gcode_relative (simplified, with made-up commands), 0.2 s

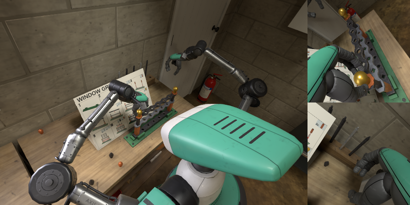R 523 -385 274, 2 2 -100, 100 1 2, 35, tips 15 22 124, 24 72 125, 6 72 125, -10 40 66, -21 39 59. L 437 -52 224, -1 1 -100, -7 100 1, 24, tips 15 -28 124, 24 -66 125, 6 -67 125, -10 -42 56, -22 -42 51. Base. Camera 98 321 815, 41 -57 -71, -71 -69 15

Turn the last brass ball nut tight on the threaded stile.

T2 G91 G1 X-1.0 Y-0.9 Z-0.4 A0.1 B0.1 C20.8 S25.0
T2 M100 (thumb) -0.4 2.2 0.5
T2 M100 (index) -0.5 -2.1 0.2
T2 M100 (middle) 0.1 -1.9 0.1
